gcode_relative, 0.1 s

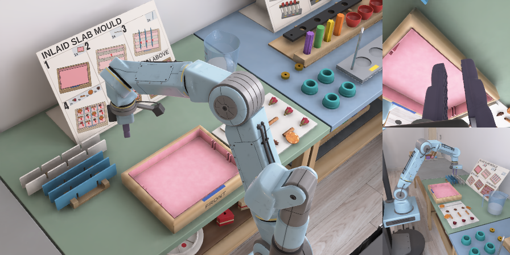R 565 85 933, 0 0 -100, 87 -49 0, 15. Base. Camera -341 642 2014, 53 -46 -71, -65 -76 0

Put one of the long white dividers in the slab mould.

G91 G1 X9.4 Y17.9 Z-5.5 A-0.2 B-0.1 C4.2 S14.7
